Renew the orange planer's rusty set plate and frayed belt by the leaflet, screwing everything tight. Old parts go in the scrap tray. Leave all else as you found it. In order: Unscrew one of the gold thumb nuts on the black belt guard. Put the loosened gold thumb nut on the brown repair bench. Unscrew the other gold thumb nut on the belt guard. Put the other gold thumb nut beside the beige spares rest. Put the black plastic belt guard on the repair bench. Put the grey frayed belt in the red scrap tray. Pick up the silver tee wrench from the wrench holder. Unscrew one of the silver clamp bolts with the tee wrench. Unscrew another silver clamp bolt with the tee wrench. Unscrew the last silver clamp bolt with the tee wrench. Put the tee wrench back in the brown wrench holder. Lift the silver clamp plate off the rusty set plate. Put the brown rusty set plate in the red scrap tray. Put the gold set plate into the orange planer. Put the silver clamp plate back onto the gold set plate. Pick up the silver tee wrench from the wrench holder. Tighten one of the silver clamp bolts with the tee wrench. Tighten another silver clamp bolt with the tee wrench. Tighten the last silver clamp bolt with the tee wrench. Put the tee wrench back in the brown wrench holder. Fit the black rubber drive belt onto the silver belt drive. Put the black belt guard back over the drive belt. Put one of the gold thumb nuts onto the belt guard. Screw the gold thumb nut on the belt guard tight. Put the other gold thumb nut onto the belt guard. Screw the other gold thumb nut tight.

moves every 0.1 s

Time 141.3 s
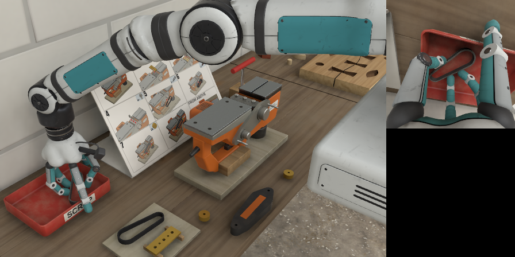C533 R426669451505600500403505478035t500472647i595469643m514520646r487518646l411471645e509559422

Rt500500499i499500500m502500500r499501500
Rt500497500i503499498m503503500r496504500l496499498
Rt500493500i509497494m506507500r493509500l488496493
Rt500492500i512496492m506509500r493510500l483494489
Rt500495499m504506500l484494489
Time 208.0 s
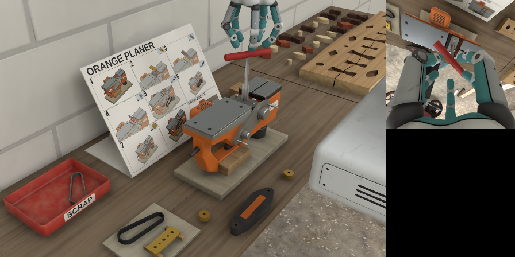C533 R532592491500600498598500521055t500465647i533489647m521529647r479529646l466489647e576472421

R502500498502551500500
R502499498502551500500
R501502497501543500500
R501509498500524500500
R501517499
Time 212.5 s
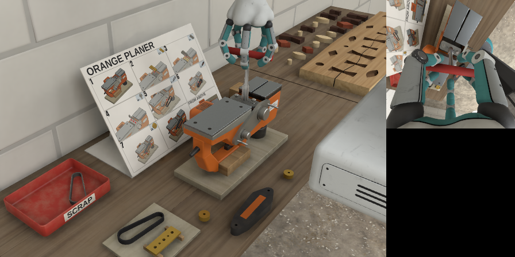C533 R531603490500600500537500407055t500465647i533489647m521529647r479529646l466489647e572474425

R501480499
R501465499500502501500
R501470500500511501500
R502486500500522500500
R501496501500536499500
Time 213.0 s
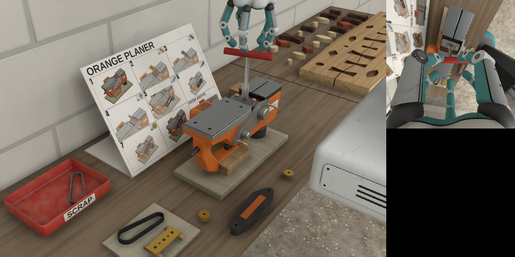C533 R531592490499600500521500402055t500465647i533489647m521529647r479529646l466489647e576472419

R501499502500547500500
R501500501500553500500
R502499501500554500500
R502499501500553500500
R502499501500553500500
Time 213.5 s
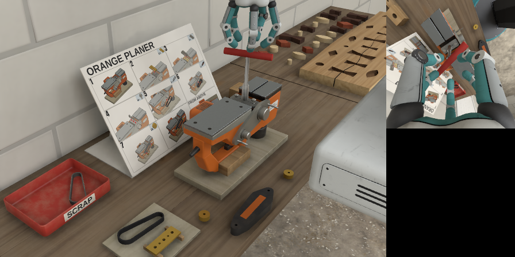C533 R531592491500600500434500425055t500465647i533489647m521529647r479529646l466489647e576472420

R502500500499553500500
R502500500500554500500
R502499501500554500500
R501499501500553501500
R501499501500553501500
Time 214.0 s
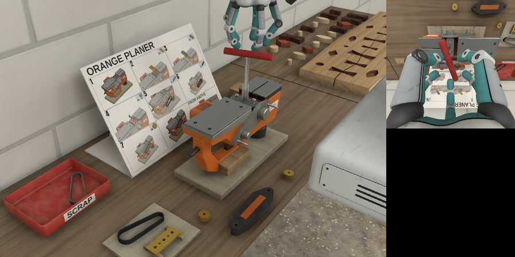C533 R532592492500600500401500514055t500465647i533489647m521529647r479529646l466489647e576472420

R502499501500553500500
R502499501500553500500
R502499501500554500500
R501499500499554500500
R501499501500553500500
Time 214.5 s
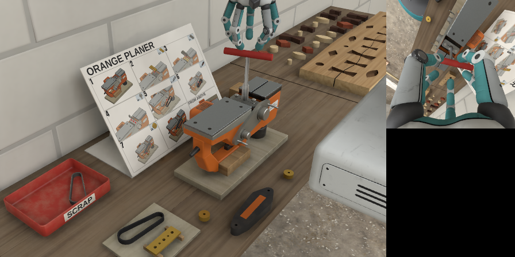C533 R532592493500600500458500591055t500465647i533489647m521529647r479529646l466489647e576472421

R502500501500553500500
R502499501500553500500
R502499501500554500500
R502499500500554500500
R502499500500553501500
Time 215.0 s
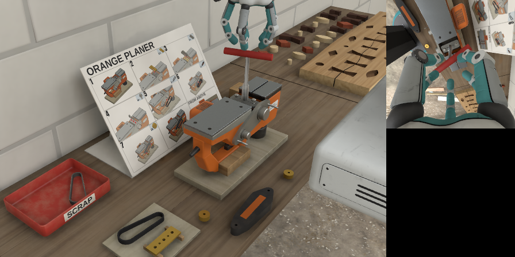C533 R532592493500600500553500585055t500465647i533489647m521529647r479529646l466489647e575472421

R501499501500553501500
R502499501500553500500
R502500501500553500500
R502499501500553500500
R502499500500554500500
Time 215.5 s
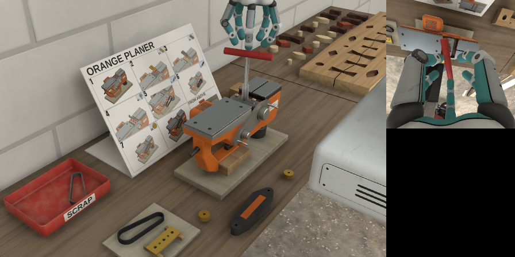C533 R532592494500600500600500503055t500465647i533489647m521529647r479529646l466489647e576472422

R502499500500554500500
R501499501500553500500
R501503501500543500500
R502510500500523500500
R502518499
